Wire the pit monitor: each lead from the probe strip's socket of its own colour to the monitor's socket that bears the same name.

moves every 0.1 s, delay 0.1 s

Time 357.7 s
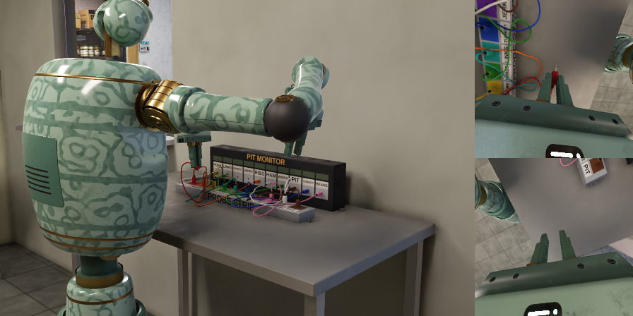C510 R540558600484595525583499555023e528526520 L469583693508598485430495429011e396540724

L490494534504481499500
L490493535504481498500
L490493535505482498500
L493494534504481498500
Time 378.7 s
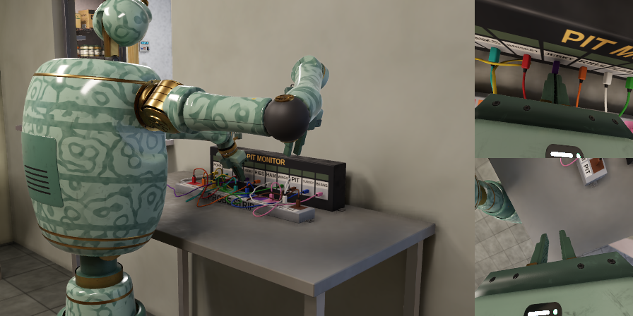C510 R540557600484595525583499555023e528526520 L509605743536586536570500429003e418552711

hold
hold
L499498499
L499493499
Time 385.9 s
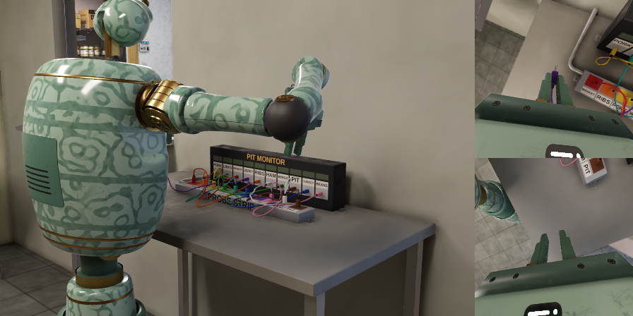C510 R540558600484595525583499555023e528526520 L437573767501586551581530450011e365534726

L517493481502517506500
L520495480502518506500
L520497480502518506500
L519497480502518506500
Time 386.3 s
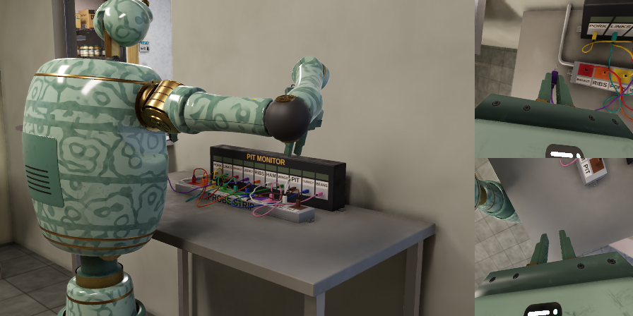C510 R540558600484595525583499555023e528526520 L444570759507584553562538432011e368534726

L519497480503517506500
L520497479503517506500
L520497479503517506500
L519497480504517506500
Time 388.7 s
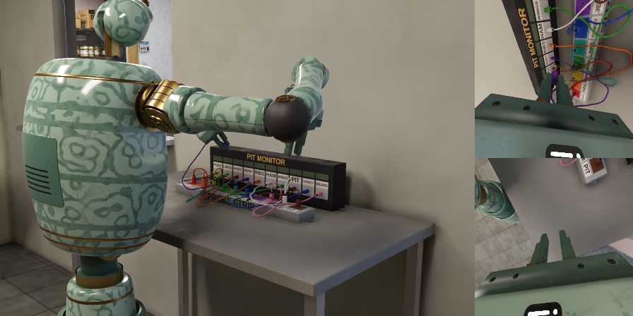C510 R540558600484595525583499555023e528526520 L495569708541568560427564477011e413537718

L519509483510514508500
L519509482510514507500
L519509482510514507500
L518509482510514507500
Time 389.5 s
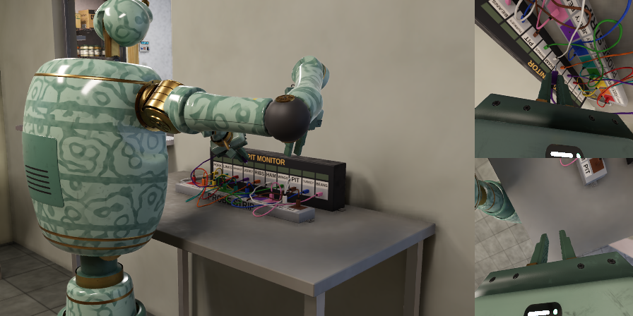C510 R540558600484595525583499555023e528526520 L511577693551560562414544528011e428539708

L514515495512513507500
L513517501512513508500
L512520505512512508500
L510521509512512508500
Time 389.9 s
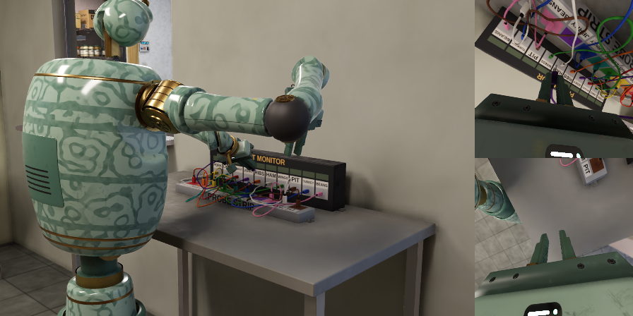C510 R540558600484595525583499555023e528526520 L518584692556555562418526550011e432540704

L509522510512512508500
L509522510512511508500e505499495
L507522507510509506500
L505521505507507505500
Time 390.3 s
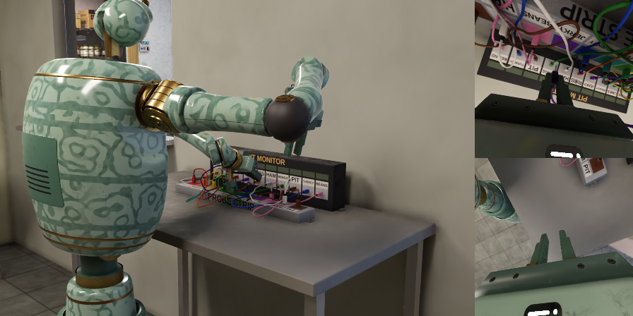C510 R540557600484595525583499555023e528526520 L522594696560550563425506566011e434540701

L503520503504504503500
L501516502502502501500
L500509500
hold
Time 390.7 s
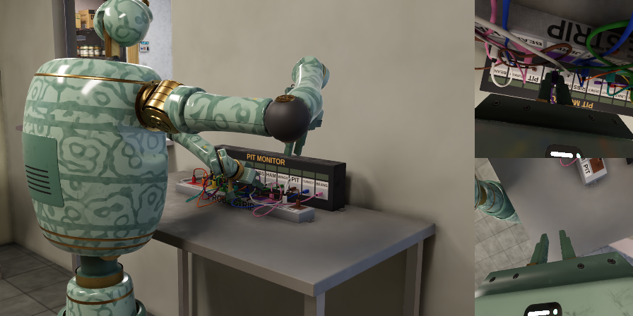C510 R540558600484595525583499555023e528526520 L524602697561549562429500570011e435544699

hold
hold
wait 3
L498503501501500501500
L498506502
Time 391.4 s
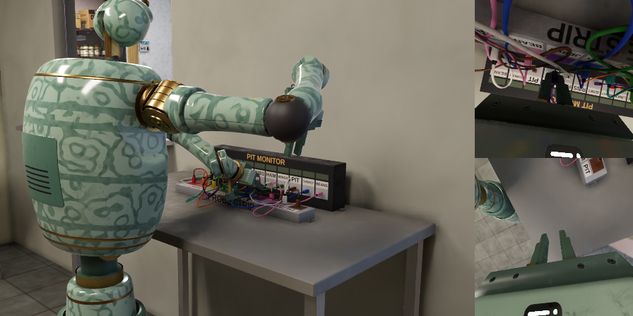C510 R540558600484595525583499555023e528526520 L524602697561549562429500570011e435544699

L498506501
L499505500
L499506500
L500507500
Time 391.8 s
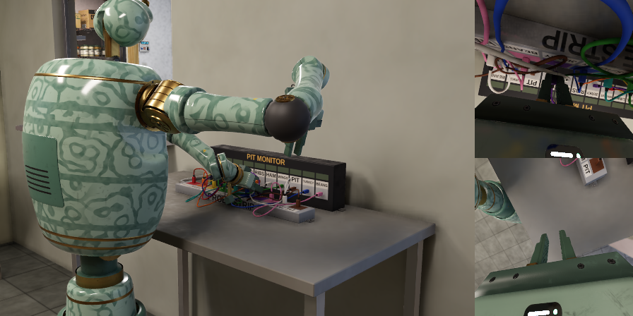C510 R540558600484595525583499555023e528526520 L523605698561549562429499570011e435545698

L499508500
L499511500
L500508501
hold
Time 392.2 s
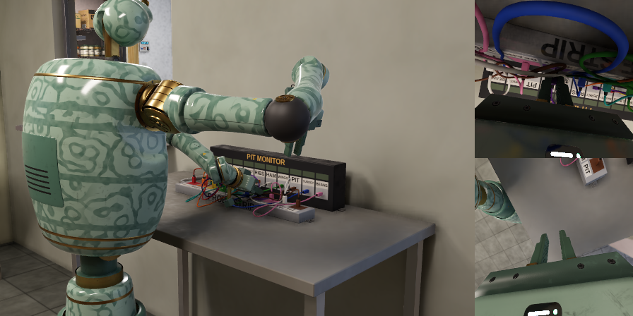C510 R540557600484595525583499555023e528526520 L523607698561548563429499570011e435547698

hold
hold
L500502501499500501510
L499499500500500500507
L500494501
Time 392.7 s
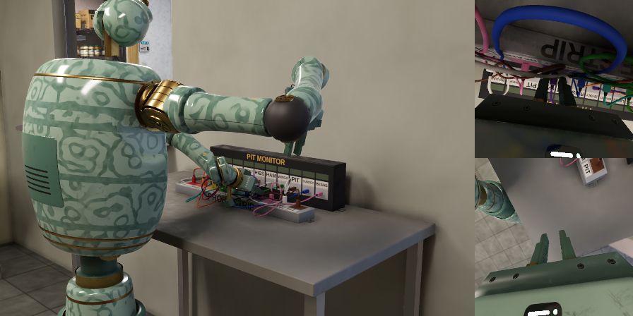C510 R540558600484595525583499555023e528526520 L523607698561549563429499570020e435547698

L500489501
L501485501499499501500
L501485501
L501490500
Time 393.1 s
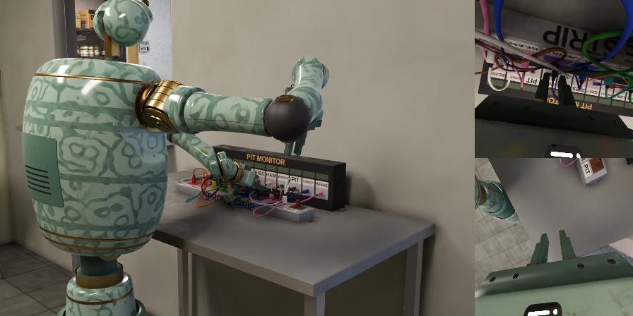C510 R540557600484595525583499555023e528526520 L523602698560549563428499570018e435545699

hold
hold
L499499500500500500491
hold
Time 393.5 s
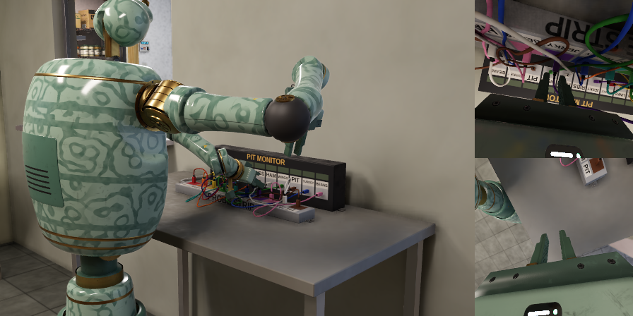C510 R540558600484595525583499555023e528526520 L524601698560549563428499570017e435544699

hold
L500500500
L500501500
L500505499e502499498
L499509499499500500500
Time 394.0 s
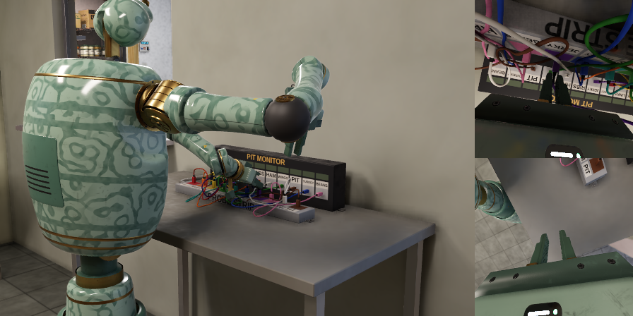C510 R540558600484595525583499555023e528526520 L523601698560549563428499570008e435544699

L499511500498500501500
L499516500
L499518500498500502500
L498516499
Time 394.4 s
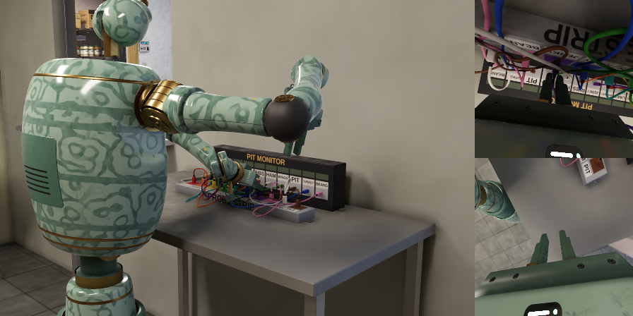C510 R540557599484595525583499555023e528526520 L524603698561549563428499570008e436544698

L498517499497500503500
hold
hold
R502502505501498499495 L498512499496500503492
R502504509503495497500 L499507500
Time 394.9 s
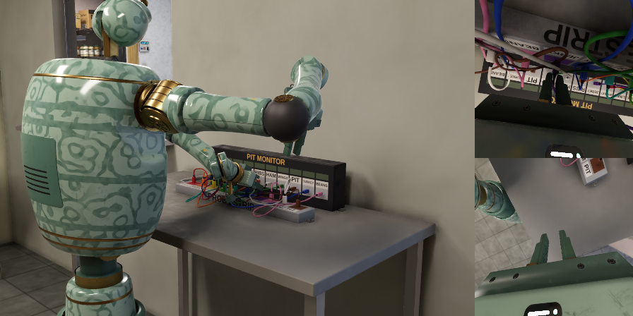C510 R540557600484595525583499556023e528526520 L524603698561548563428499570008e436545698

R501506513504492495500 L499504500
R501507516505490493500 L499501500497500503517
R500508520506488491500 L499500500
R500510522507486490500 L499499499
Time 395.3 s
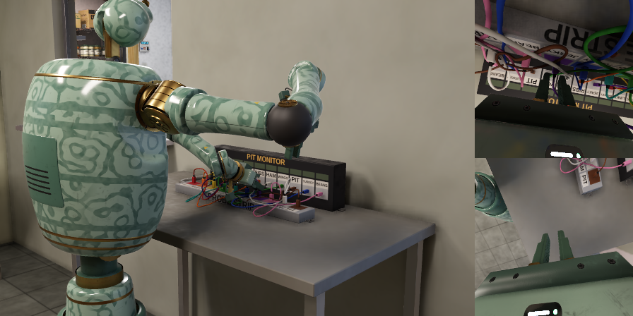C510 R540560605489595530575488565018e530528521 L523603698560551562428499570023e435544699

R500511522507485489500 L496495496
R500510522507485489500 L492491491
R500510522506486488500 L485483485498499499500
R500510523506486488500 L480476479494497498500
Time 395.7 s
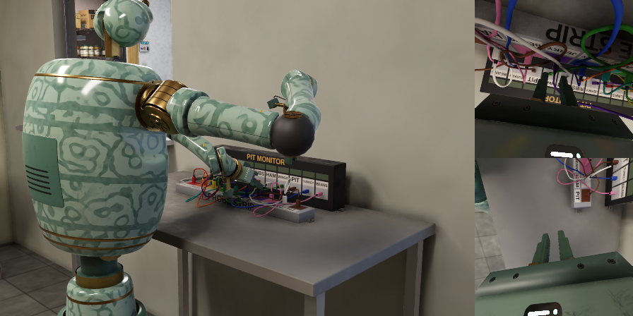C510 R541565615497593537556471578018e532534526 L521601696559552561428499570023e435543700

R499510523506486488500 L478472477489495497500e492490511
R499510522506486487500 L477472479486493496500e491490511
R500511522505486487500 L476476485484492495500
R500511522505487487500 L474480493484491495500
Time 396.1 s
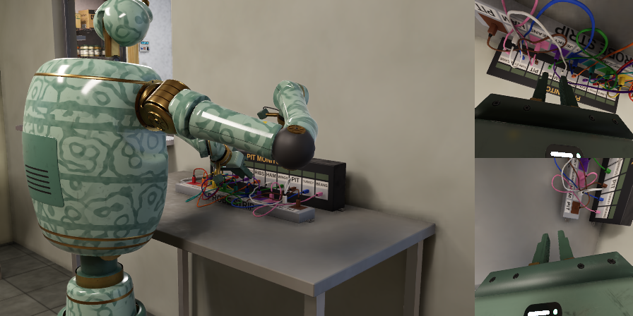C510 R541570625505589545531456584018e533542531 L511589686558559556424515563023e431539705

R500510523504487487500 L471484502484490496500
R499510522504487486500 L469487508484490496500
R500510522504487486500 L467489512484490496500
R500510522504487486500 L466490514484490497500
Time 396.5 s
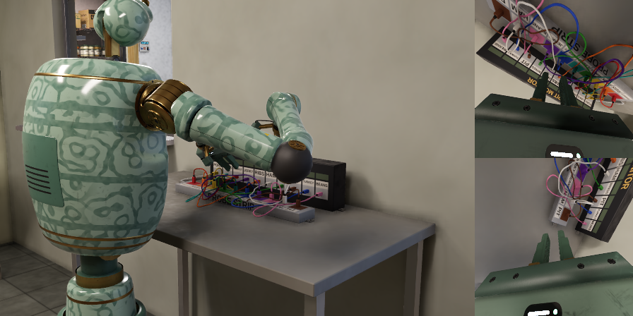C510 R541575635513585551505448585018e533551537 L499583688555568549418533547023e422538713

R500510522503487485500 L465490515484490498500
R499510523503488485500 L465490515484489498500
R499510523503488485500 L465490515484488498500
R500509522502488485500 L466490515484488498500
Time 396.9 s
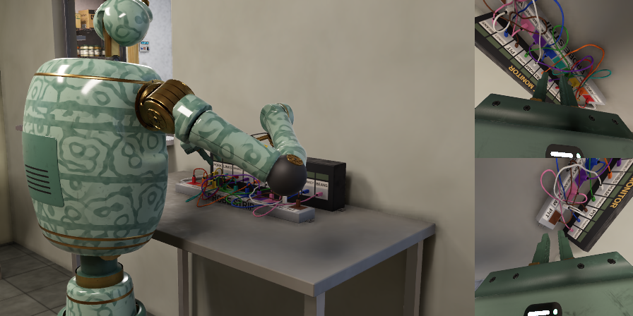C510 R541579644520579558477446581018e531560544 L484579694551577539414545525023e406535722

R500509521502489484500 L466490515485488498500
R500510522502489484500 L465490515485488499500
R499510522502489484500 L464490515485488500500
R499510522501489484500 L465490515485488500500
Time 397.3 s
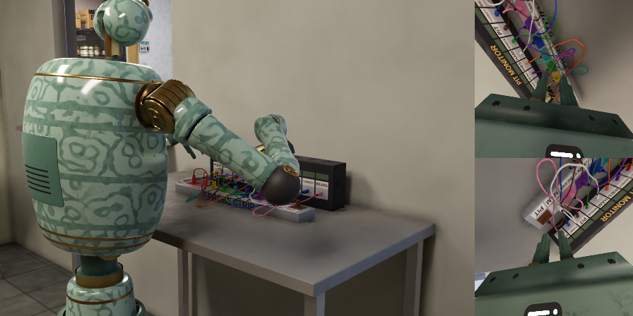C510 R542583654528572564452453574018e528567550 L470574700547583530413549499023e388532727

R500510521501490484500 L465490515485488500500
R500510521501490483500 L465490515485487501500
R499511520500490483500 L465490514486487502500
R500512518500491483500 L466490514486487502500
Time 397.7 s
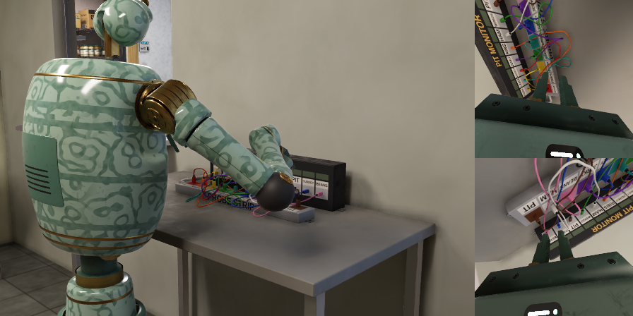C510 R542589664535563569429470563018e525573557 L453570707541589518416545470023e364527726

R500514517500491483500 L465490515486487502500
R500515516500491483500 L465489515486487502500
R500514515500492484500 L465489514487487503500
R500513512500494486500 L466489514487487503500
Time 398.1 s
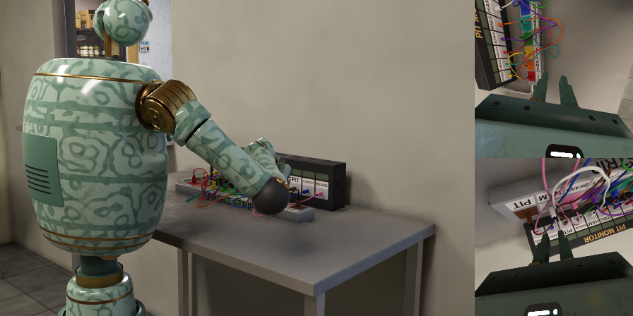C510 R542594671540556573417488555018e523575559 L440566713537593508422535449023e351525723

R499509509500496490500 L466490514487487504500
R499506505500497493500e495506503 L465489514487486504500
R500502502 L465489514488486505500
L466490514488487505500
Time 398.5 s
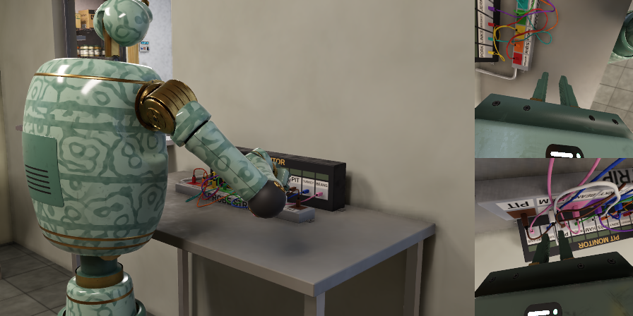C510 R542598674543550575413500549018e521578561 L425561719532595497433520428023e338523717

R500499500500500500500 L470491512489489505500
R500500500 L475492510491490505500
L480494508494492504500
L486496506496494503500
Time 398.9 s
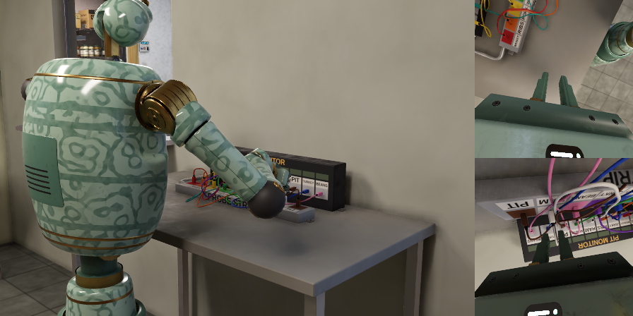C510 R542598675543550575413500549018e521578561 L413557724527595487445504417023e331522712

L492497503497497502500
hold
L500500500
hold
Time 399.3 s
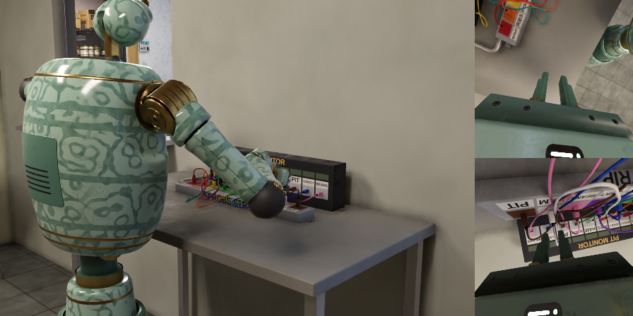C510 R542598675543550575413500549018e521578561 L410557725525595484448500415023e330522711

hold
hold
R502502503500500500496
R504505507
R504507509
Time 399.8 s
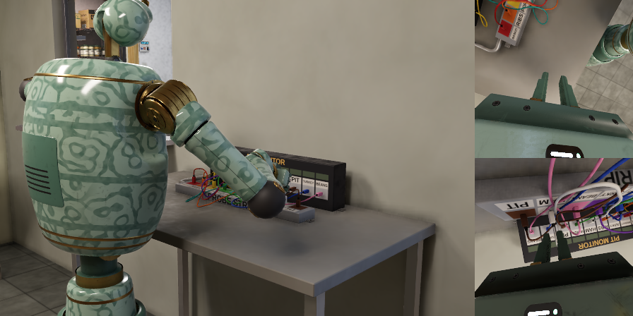C510 R543599676543550575413500549014e521578562 L410557725525596485448500415023e330522711

R503507508
R502506506
R502505503
R501503501
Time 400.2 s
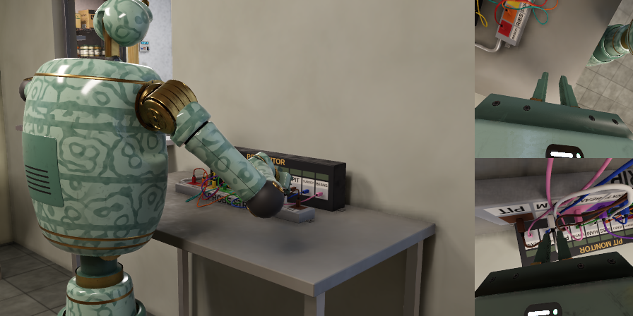C510 R544602679543550575413500549014e520579565 L411557725525596485448500415023e330522711

hold
hold
R499500500500500500495
hold
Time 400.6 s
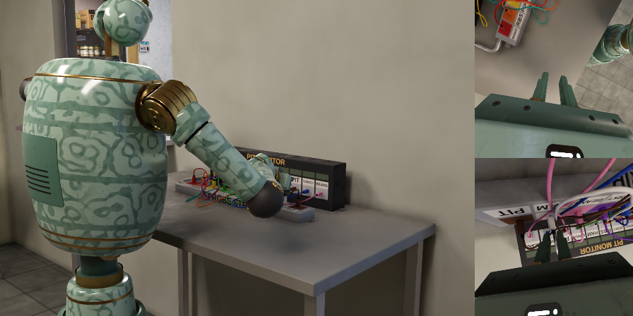C510 R544603679543550575413500549013e520579565 L411557725525596485448500415023e330522711

hold
R500499499
R500500499
R500504500
R500508500499500500500
R500510499
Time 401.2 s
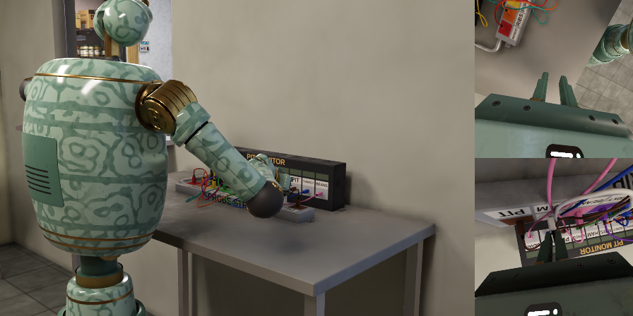C510 R544603679543550575413500549007e520579565 L411557725525596485448500415023e330522711

R500514499498500501500
R500516499
R500517499
R500517499
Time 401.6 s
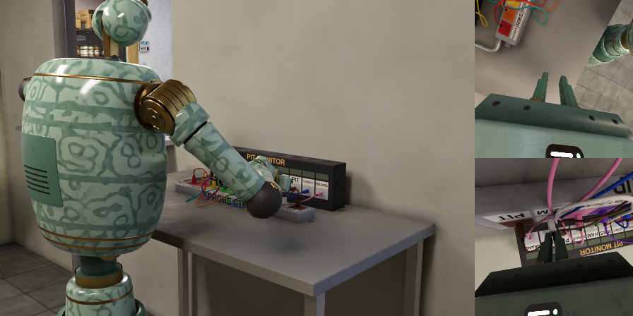C510 R544604679543549576413500549007e519580565 L410557725525596485448500415023e330522711

hold
hold
R500512499495500503493
R500508499
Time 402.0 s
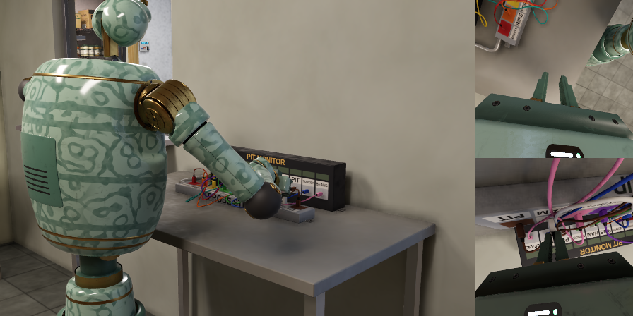C510 R544604679543548576413500549007e519580565 L410557725525596485448500415023e330522711

R500504500
R502501502498500501520
hold
hold
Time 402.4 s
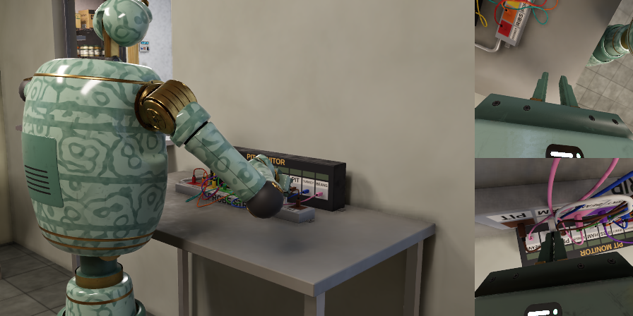C510 R544604679542552574413500549023e520579565 L411557725525596485448500415023e330522711

hold
R499498499
R497495495
R494491490
